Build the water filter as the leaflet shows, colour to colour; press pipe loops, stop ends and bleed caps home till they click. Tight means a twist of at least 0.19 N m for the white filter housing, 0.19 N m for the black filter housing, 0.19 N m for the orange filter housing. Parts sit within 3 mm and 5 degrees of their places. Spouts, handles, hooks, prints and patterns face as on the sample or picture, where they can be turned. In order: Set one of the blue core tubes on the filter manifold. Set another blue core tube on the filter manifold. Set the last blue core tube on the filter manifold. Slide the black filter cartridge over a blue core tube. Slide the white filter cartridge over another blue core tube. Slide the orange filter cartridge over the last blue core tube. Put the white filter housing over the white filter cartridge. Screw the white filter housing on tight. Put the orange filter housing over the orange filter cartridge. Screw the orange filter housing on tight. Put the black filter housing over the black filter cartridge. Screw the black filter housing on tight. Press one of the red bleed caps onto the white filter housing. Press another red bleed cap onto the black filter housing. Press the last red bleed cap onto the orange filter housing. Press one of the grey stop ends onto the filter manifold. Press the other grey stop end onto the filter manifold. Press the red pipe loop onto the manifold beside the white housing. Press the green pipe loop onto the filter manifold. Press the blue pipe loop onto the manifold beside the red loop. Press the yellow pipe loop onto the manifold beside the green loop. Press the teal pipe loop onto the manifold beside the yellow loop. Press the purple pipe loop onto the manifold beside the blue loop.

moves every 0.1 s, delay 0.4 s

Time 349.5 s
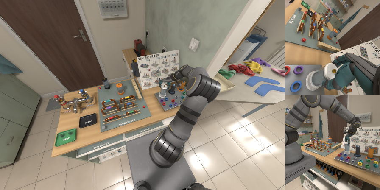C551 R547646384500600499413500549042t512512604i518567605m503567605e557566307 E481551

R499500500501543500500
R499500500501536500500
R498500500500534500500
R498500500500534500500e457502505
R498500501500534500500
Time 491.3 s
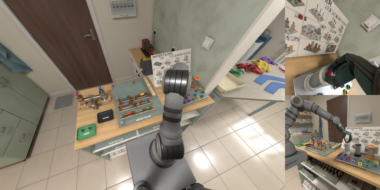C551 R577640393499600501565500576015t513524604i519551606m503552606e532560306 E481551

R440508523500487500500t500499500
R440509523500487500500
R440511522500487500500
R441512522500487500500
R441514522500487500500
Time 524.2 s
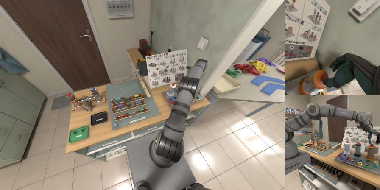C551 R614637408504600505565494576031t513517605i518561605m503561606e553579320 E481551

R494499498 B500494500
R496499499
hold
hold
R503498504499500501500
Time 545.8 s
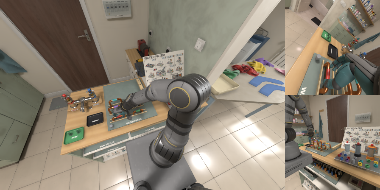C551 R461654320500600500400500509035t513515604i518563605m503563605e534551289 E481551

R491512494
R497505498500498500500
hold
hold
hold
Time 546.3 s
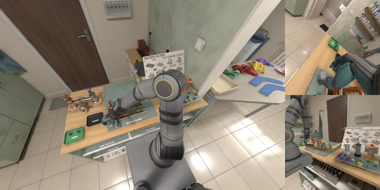C551 R447661310500600500400500493035t513515604i518563605m503563605e525557301 E481551

hold
hold
hold
R502499501
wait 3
R502505499
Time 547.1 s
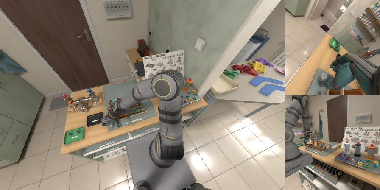C551 R446662310500600500400500492035t513515604i518563605m503563605e524558303 E481551

R503510498
R503514499
R501513500
R501509500
hold
hold
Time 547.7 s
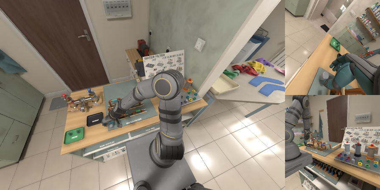C551 R447664310500600500400500492035t513515604i518563605m503563605e525559305 E481551

hold
Rt500504500i500496500m500495500
R500499501
hold
Rt500503500i500496500m500495500
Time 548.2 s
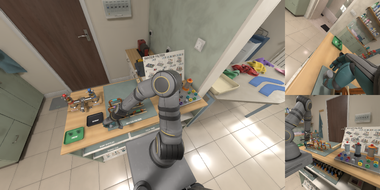C551 R447667309500600500400500492035t513515604i518563605m503563605e525562309 E481551

Rt500503500m500495500
Ri500497500
Rt500503500i500497500m500495500
Ri500497500m500495500
Rt500503500i500497500m500495500
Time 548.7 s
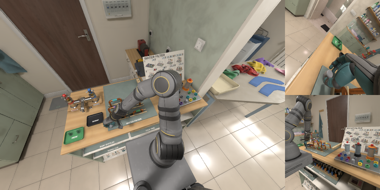C551 R447667309500600500400500492024t513520604i518558605m503556605e525561309 E481551

Rt500498501i500497501m501500500
Ri500496501m500501500
Ri500496500
Ri500493500
Rt500506499i500496499m500498499
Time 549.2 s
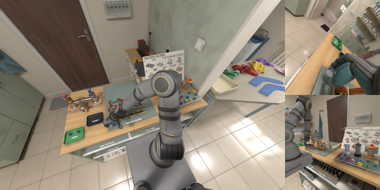C551 R447667309500600500400500492018t513522604i518554605m503551606e525561309 E481551

Rt501513497i500494497m500496498
Rt502519495i499491496m500494498
Rt502519494i499489495
Rt502517495i499488496
hold
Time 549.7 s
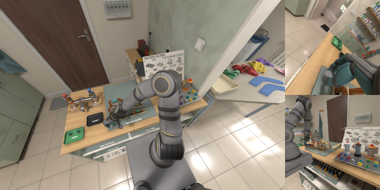C551 R447667309500600500400500492018t512520605i518550606m503551605e525561309 E481551

Rm501495498
hold
hold
hold
R500498500
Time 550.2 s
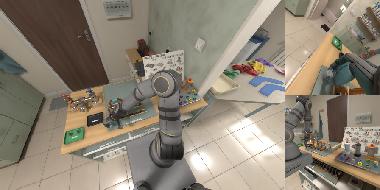C551 R447667309500600500400500492015t512523604i518551606m503550605e525561309 E481551

R502492501
R505482503
R516476508
R532474515500501501500
R545477521e531484467
R552481525e526485465
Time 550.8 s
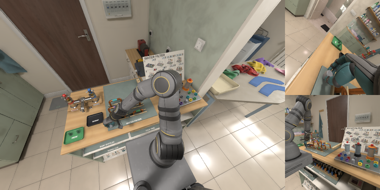C551 R447665309500600500400500492015t512523604i518551606m504550605e525559306 E481551

R554485525e517488465
R555487526e511490470
R556489526499500499500e506493474
R556490526
R556492526
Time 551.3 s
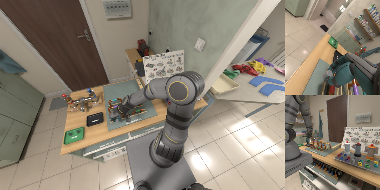C551 R464655318499600501400499492015t512523604i518551606m504550605e537552291 E481551

R556492527
R557493527t503516495
R557494528
R557495527
R556496527
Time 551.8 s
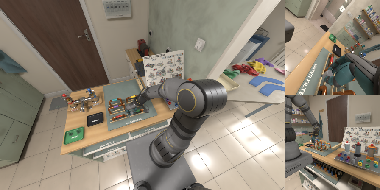C551 R489650329499600500400499492015t512523604i518551606m504550605e541550283 E481551

R556497527
R556497527500502499500
R556498527500505499500
R556498527500509499500
R555499527500511500500
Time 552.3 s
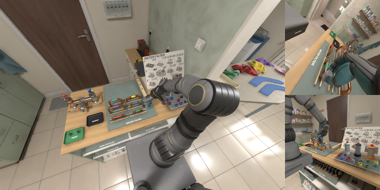C551 R514648342499600500400499492015t513523604i518551606m504550605e552554287 E481551

R555500526500512500500
R555501526500513499500
R555502526500513499500
R555503527500513499500
R555504527501512500500
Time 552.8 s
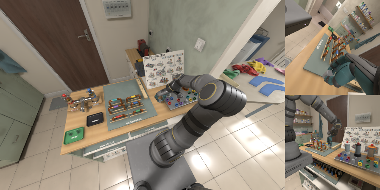C551 R540647354499600500400499503015t513523604i518551606m504550605e563560291 E481551

R555505526501512500500m500494497
R554507526501512499500
R552510525500512499500
R547513523500511499500
R537516518500510499500
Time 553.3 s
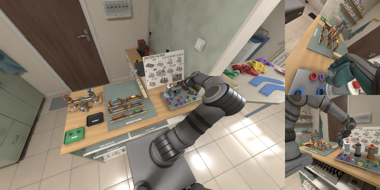C551 R563648365499600500402500522015t513523604i518551606m504550605e570568295 E481551

R525518513501508499500
R513515508501505500500
hold
R501502501
R499500500500500499500
